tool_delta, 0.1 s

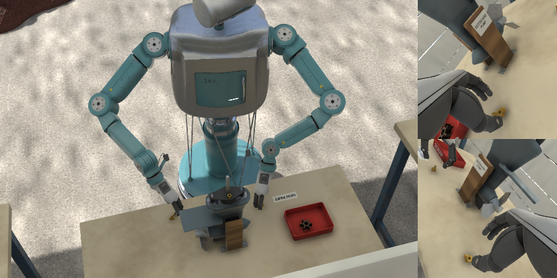R -194 1626 1079, 4 100 2, 63 -1 -78, 45, tips 15 17 124, 23 77 126, 6 77 125. L 141 1661 1127, 0 100 0, 22 0 97, 44, tips 15 -17 125, 24 -77 125, 7 -77 125. Base. Camera 1711, -3 75 66, 100 4 0

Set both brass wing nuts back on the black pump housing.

R491497532501495496500t500500500i500500500m500500500 L500500500t500501501i500500500m500500500 B500500500
